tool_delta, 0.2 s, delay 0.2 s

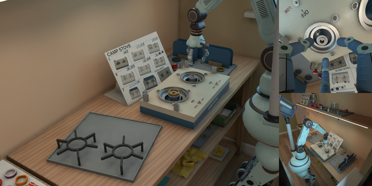R 265 701 1556, 0 100 -1, -100 0 8, 56, tips 0 -36 146, 31 18 146, -31 18 147. Base. Camera 1714, -2 49 87, 100 4 0

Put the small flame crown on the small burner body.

R422446508501499500499t500500500i500500500m501500500 B500500500
